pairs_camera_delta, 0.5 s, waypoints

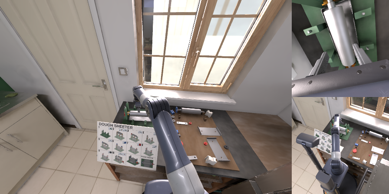R -61 104 908, 0 69 72, -6 72 -69, 64. Base. Camera 798, 0 -79 -61

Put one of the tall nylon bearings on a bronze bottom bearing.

position x=+70 y=-57 z=-57 rotation rx=-2.1 ry=-4.1 rz=-12.9 | base forward=+0 left=+0 turn_left=+0.0
